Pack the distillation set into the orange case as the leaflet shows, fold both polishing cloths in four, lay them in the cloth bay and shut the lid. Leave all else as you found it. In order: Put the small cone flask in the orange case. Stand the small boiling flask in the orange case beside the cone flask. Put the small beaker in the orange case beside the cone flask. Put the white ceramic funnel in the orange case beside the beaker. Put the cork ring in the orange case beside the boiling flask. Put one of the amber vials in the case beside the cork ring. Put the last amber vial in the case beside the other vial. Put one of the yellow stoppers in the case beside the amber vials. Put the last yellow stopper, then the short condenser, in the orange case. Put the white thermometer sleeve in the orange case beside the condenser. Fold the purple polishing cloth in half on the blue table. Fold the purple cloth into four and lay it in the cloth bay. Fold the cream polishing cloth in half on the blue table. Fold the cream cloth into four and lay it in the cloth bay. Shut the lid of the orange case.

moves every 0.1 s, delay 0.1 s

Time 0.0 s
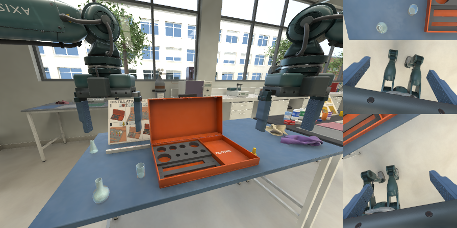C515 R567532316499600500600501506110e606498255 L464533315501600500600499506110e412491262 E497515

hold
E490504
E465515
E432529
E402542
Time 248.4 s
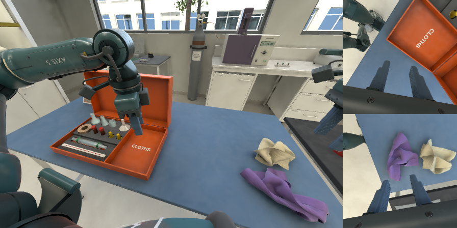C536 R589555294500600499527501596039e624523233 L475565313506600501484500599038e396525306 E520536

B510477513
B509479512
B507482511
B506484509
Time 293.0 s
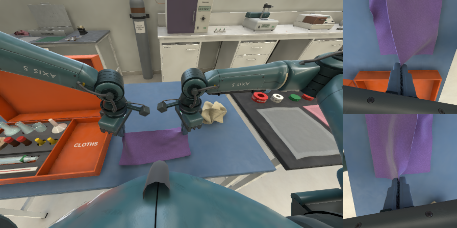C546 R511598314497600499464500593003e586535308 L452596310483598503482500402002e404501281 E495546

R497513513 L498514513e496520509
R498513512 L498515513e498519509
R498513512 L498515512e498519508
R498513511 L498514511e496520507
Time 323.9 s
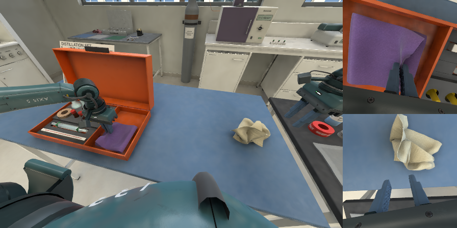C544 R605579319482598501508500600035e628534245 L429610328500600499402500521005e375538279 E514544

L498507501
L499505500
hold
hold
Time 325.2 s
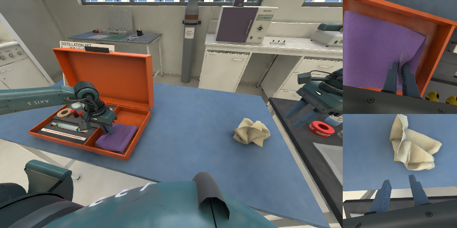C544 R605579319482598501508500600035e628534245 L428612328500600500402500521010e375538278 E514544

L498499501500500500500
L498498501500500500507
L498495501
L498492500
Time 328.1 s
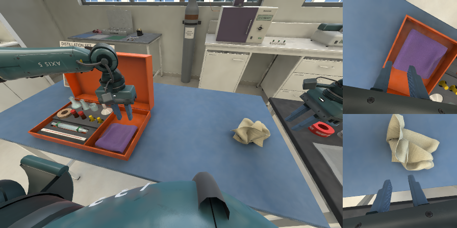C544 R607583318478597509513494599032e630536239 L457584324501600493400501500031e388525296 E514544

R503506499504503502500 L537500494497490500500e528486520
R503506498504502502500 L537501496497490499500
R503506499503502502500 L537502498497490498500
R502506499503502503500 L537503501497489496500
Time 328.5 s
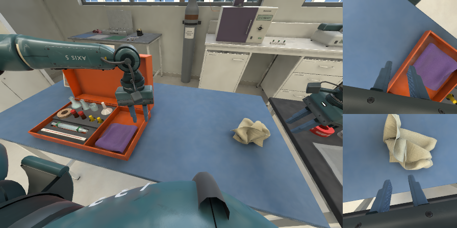C544 R608586318476596515517489598032e631538235 L472585322502599488401500485031e400520305 E514544

R502506499504503503500 L537505502497489494500
R502506499504503502500 L538505504498489492500
R502506499503503502497 L538506506498489492500
R501506499503502502497 L538506506498489492500
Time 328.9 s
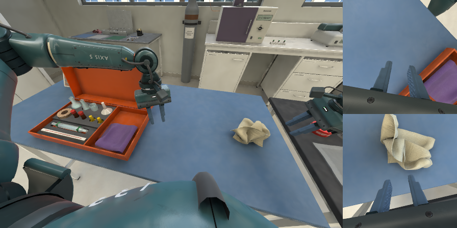C544 R609588317473594521522485596032e632539231 L488586323512598485405507469031e410521311 E514544

R501506500504502502500 L538506506498489492500
R501505500504503502500 L537506506498489492500e521504509
R501505500503503502500 L537506507497489492500
R501507499503502502500 L538506507498488492500
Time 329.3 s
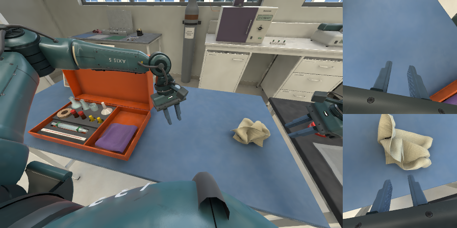C544 R609591317471592527526480595029e633540228 L505589325525595484413516454031e419523316 E514544

R500508500504501502500 L538506507498488493500
R500508500505501502500 L537507507498489493500
R500508501505502502500 L536509507499490492500
R499509501504502501500 L536511507500490492500
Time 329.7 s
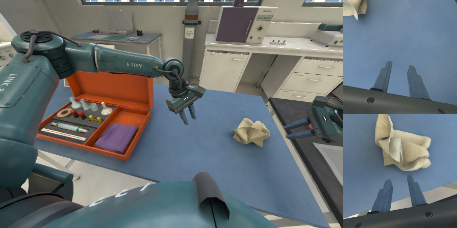C544 R610594317469589533529476593029e633542225 L521592328538592486424522439031e428526319 E514544

R498508501504501501500 L535513507501490493500
R498508501504501501500 L534514508502491494500
R498508502505501502500 L533515508502491494497
R497508502505501502500 L533516508502491493500
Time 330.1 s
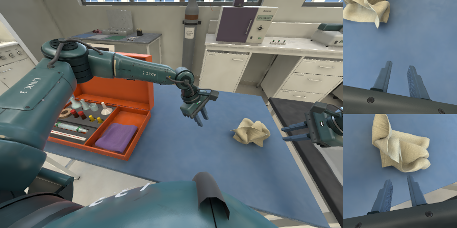C544 R609597318468586539531471590029e633543222 L536597331548587492436530429031e437530321 E514544

R497509502504501501500 L533516508502491493500
R497508502504501501500 L533515509503491494500
R498507502504502502500 L532515508503492494500e529505499
R498506501504501501500 L526512506502493495500
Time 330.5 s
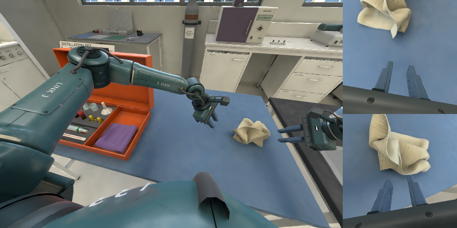C544 R608601319467583545533466588029e634544220 L550604335557582502449537423028e448534322 E514544

R498504501503501501500 L517508505501495496500
R499503501 L508504503
R500501501500500500500
hold
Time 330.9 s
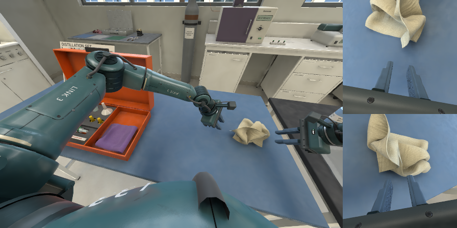C544 R607603319466580549536463586029e634544219 L558608337561579507456541420028e455536321 E514544

R500499500
L500500500
R498500501 L502502499
R496502503 L505503498
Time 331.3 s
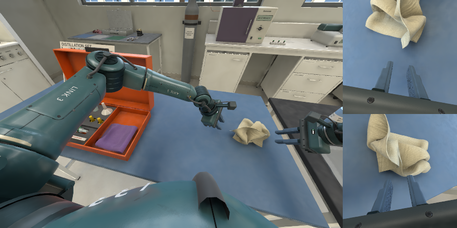C544 R607603319466581549535463586029e633544219 L558608337561579507456541420028e455536321 E514544

R493503504 L508505497
R492503505 L510506497
R491503506501500500500 L511507496500499500500
R491503506 L510506496
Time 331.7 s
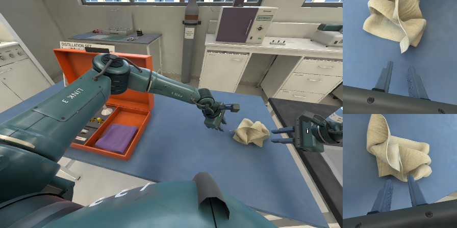C544 R604604321466580549535463586029e633545221 L562610336561579507456541420028e459538321 E514544

R491502505 L511505495
R490501505 L511504496
R490501505 L512502496
R491501505 L512501497
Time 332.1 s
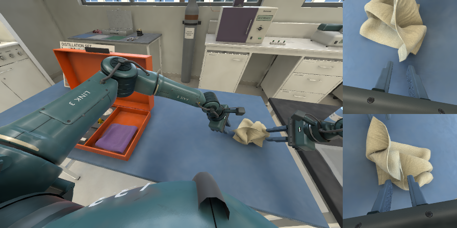C544 R600605324466580549535462586029e633545224 L566612334561579507457540419028e464539320 E514544

R493501504 L510501497
R495501503 L507501498
R497500502 L503500499
hold
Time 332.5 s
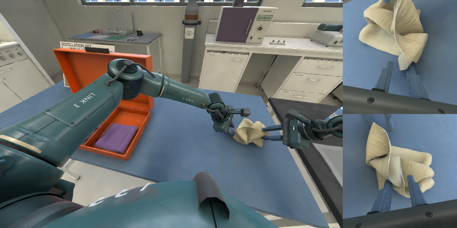C544 R598605325466580549535462586029e633546226 L570613333561579508457541419028e467540319 E514544

hold
hold
R500500500500500500495 L500500500500500500472
hold
R500500500500500500495
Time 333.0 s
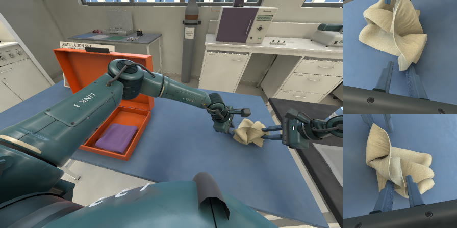C544 R597605325466580549535462586024e633546227 L570613333561579507457541419022e468540319 E514544

hold
R500500500500500500495
hold
R500500500500500500495
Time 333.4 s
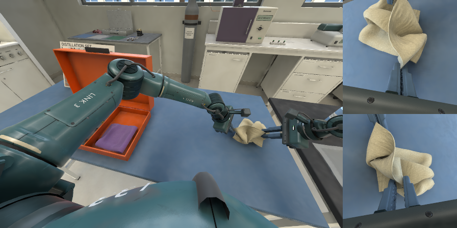C544 R597605325466580549535462586015e633546227 L570613333561579507457541419002e468540319 E514544

hold
R500500500500500500497
hold
R500500500500500500497
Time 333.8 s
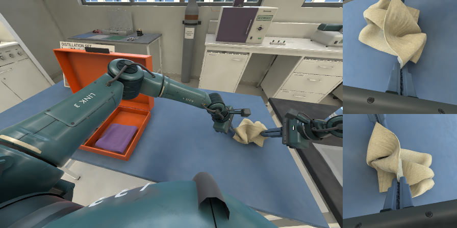C544 R597605325466580549535462586003e633546227 L570613333561579507457541419002e468540319 E514544

hold
hold
R500500500500500500505
hold
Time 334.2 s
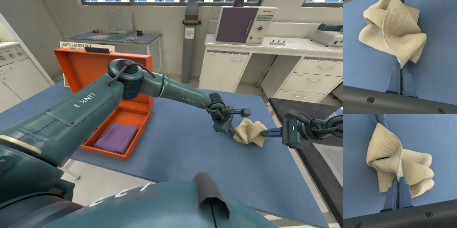C544 R597605325466580549535462586002e633546227 L570613333561579507457541419002e468540319 E514544

hold
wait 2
R501497499499500500500 L499496500500500501500
R502493499498500499500 L497492500500500502500
R502489498497499499500 L495488501499501502500
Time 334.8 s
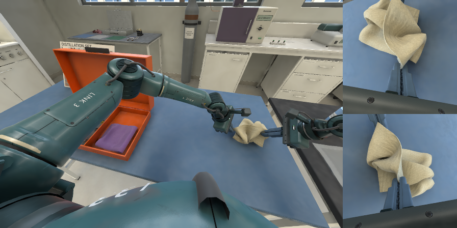C544 R598605325466581549535463586002e633546227 L570612333560580507457540419002e467540319 E514544

R501487498496499499500 L493486501499501503500
R500486498496499499500 L492485500499500503500
R499486498497499498500 L492485499499500503500
R498488497497499497500 L491485499499500504500
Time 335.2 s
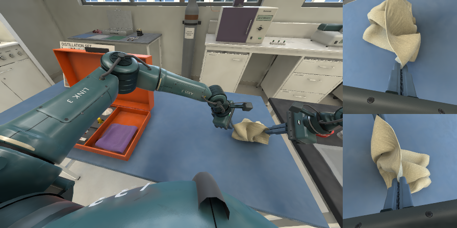C544 R598599324467584544533467588002e633544227 L567606333557582506455537419002e465536319 E514544

R498490497496498496500 L491486499499500506500
R498492497495497496500 L490487499500499507500
R498492498494497495500 L489487498500499508500
R498491498494498495500 L489486498499499508500
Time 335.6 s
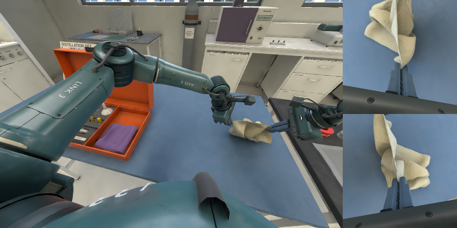C544 R597595323471588537528471591002e633543229 L563600332550587506452533418002e464531319 E514544

R497491497495498495500 L489486498499500508500
R497490496495497495500 L489487498499500508500
R497490496495497495500 L488487497499499508500
R497490497494498495500e498491510 L488487498500499508500e499493498
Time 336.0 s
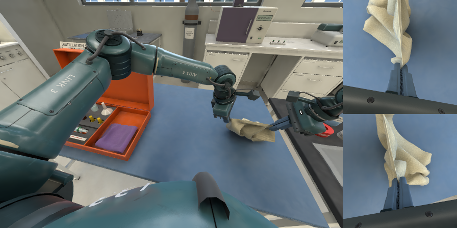C544 R596591321476593530523476594002e632541233 L558594331539592505449526418002e464525318 E514544

R496490497494498495500 L488486498500499508500e501486495
R496489496495497495500 L488486498499499508500e502484494
R497489496495497495500 L488486498499500508500
R497489496494498495500 L488487498499500508500
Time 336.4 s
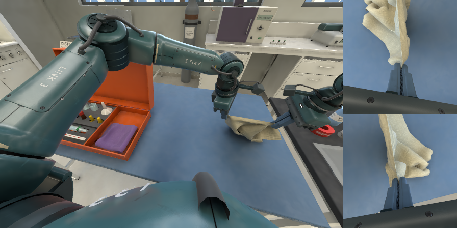C544 R594586319482596522517482597002e631537237 L553587330528596505448520417002e465519316 E514544

R498489497494498495500 L487486499500499507500
R498489496495498494500 L487486499500499508500
R498489496495498495500 L487487499499499508500
R500492497496498496500 L489489499499500506500
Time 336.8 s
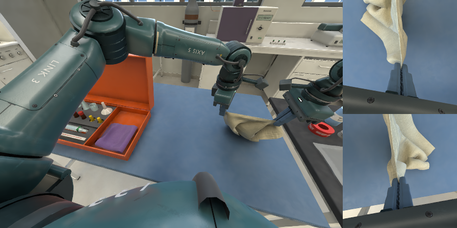C544 R592581318489598514513488598002e629534242 L549582329518598504447513417002e465514314 E514544

R501495498497499497500 L491493501500500505500
R503498498 L493497501
R504500499499500498500
hold
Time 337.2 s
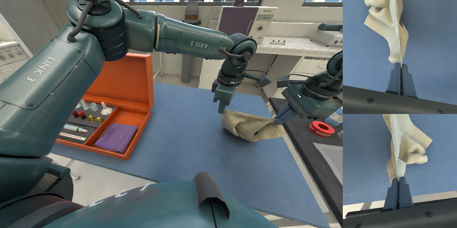C544 R591579317491599510511491599002e628532245 L547579328513599504446510416002e466512313 E514544

hold
hold
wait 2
R502497499499500500500 L494496503500499502500
R500491500 L491490504500499503500
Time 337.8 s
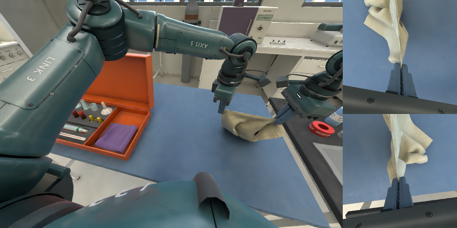C544 R591579318492599510510491599002e628532245 L547579328513599504446510416002e466512313 E514544

R497485501498500500500 L488485505501500504500
R496482502497500500500 L486482506501500505500
R495480502497499500500 L485479506500499506500
R495479502498499500500 L485479506500499506500
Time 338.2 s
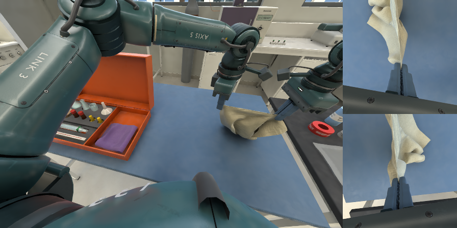C544 R588573318490599507509494599002e627530248 L544573329509599504446509416002e465509312 E514544

R495479502498499500500 L485479505500499506500
R495479502498500500500 L485479505500499506500
R495480502497500500500e493487508 L484479506500500506500
R495480502497499500500 L484480506501500506500
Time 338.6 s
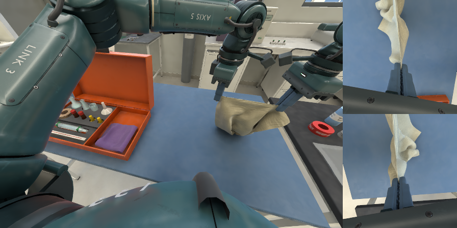C544 R584564319489599505508496600002e624526252 L539564330502600503446504416002e465505310 E514544

R493480502 L483480506501499506500
R492481502498499500500 L482480506501499506500
R492482503 L481480507501499506500
R491482504499499500500 L480481507502499506500
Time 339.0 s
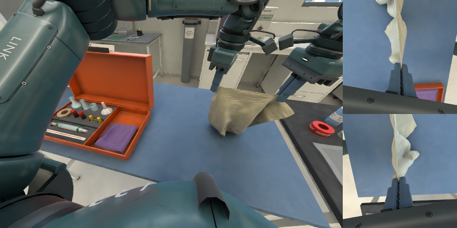C544 R579555320488599501506499600002e620521256 L534556332496600504446501416002e464501308 E514544

R490483504 L480482507503500506500
R489483504500499500500 L479482508503500505500
R489484504500498500500 L478483508503499505500
R488485504 L477484508503499505500
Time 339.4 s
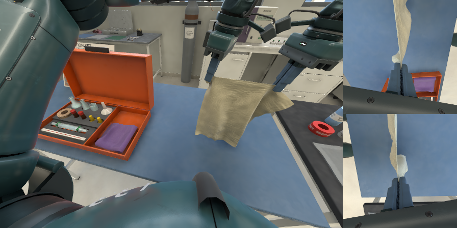C544 R573548322487599501504500600002e616517260 L528548334489599507446500416002e462497306 E514544

R486487504499499500500 L476486508503500506500
R485489505499499500500 L474488508503500506500
R485491505500499499500 L474490508
R484492505 L473492509
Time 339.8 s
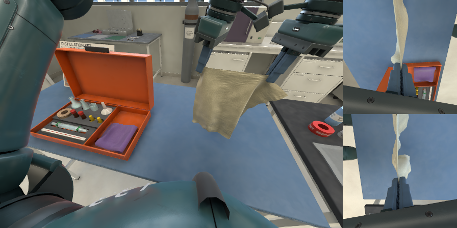C544 R565542324486599500501500600002e611514265 L520541336484598511446500416002e458494305 E514544

R482495506 L472495509
R482498506 L472497509
R483499506 L472499509
R483500506 L472500508
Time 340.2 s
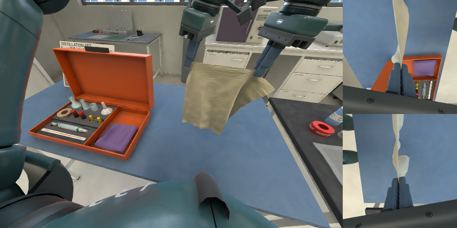C544 R556539326486599500501500600002e606511270 L511539338483598511446501416002e450493305 E514544

R482500506 L472500508
R482501506 L472499509
R482501506 L472499509
R483501506 L473500508
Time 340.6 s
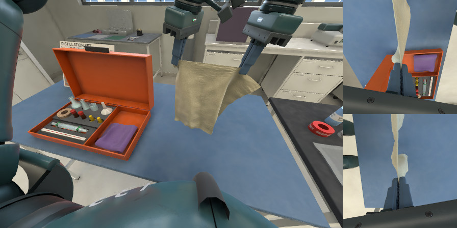C544 R547539328486599500500500600002e599510274 L501538341483598512446501416002e441493305 E514544

R487501505 L477501507
R493501503 L482501506
R499501501
L493500503
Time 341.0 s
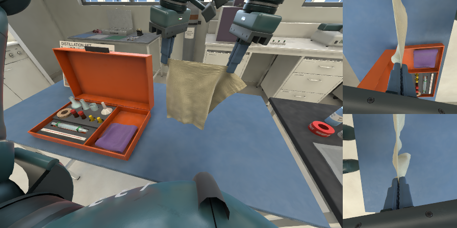C544 R539539330486599500501500600002e594509277 L493538342483598512446501416002e435493305 E514544

hold
L495501503
hold
hold
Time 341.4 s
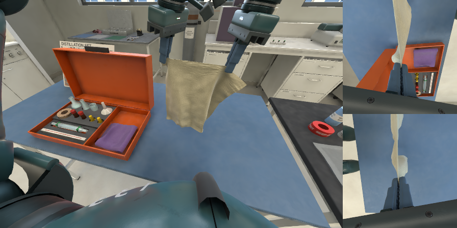C544 R539539330486599500501500600002e594509278 L493538343483598512446501416002e434493305 E514544

hold
hold
hold
hold
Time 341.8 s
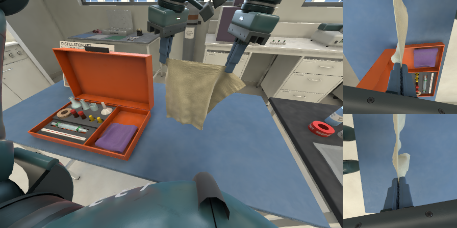C544 R539538330486599500501500600002e594509278 L493538343483598512446501416002e434493305 E514544

hold
hold
hold
hold
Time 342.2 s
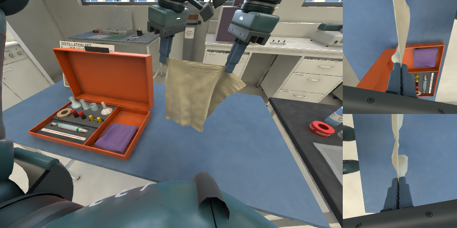C544 R539539330486599500501500600002e594509278 L493538343483598512446501416002e434493305 E514544

hold
hold
hold
hold
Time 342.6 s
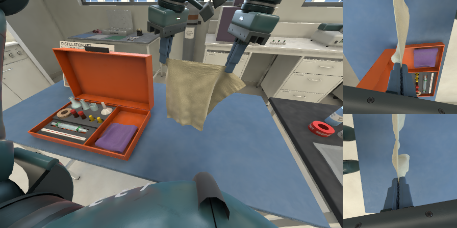C544 R539539330486599500501500600002e594509278 L493538343483598512446501416002e434493305 E514544

hold
hold
hold
hold
